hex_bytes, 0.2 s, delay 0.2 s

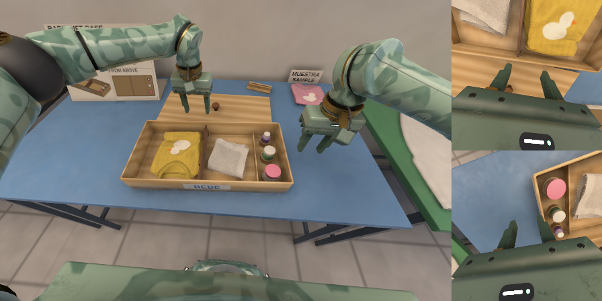R 229 342 260, 0 100 -1, -99 0 10, 41. L -98 358 436, 0 100 0, -99 0 10, 60. Base. Head 4 54. Camera 486, 0 81 59, 100 0 0

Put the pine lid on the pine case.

800800800800800800A0080080080080080080073A8EC78480A800800
